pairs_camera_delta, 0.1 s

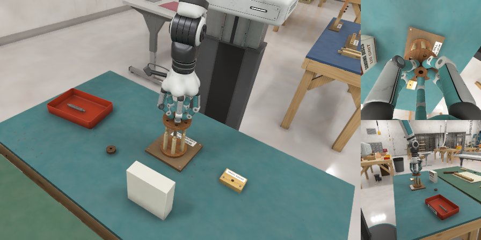R -8 -17 753, -10 77 63, 95 -12 30, 22, tips 0 -19 145, 18 -6 145, 11 16 145, -11 16 145, -18 -6 146. Camera 617, 10 -77 -63

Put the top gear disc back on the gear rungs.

position x=-2 y=+11 z=+9 rotation rx=+0.1 ry=-0.3 rz=-0.2 grip=-15 thumb thumb_x=+0 thumb_y=+17 thumb_z=-10 index index_x=-24 index_y=+7 index_z=-15 middle middle_x=-15 middle_y=-20 middle_z=-16 ring ring_x=+15 ring_y=-22 ring_z=-17 little little_x=+26 little_y=+8 little_z=-17
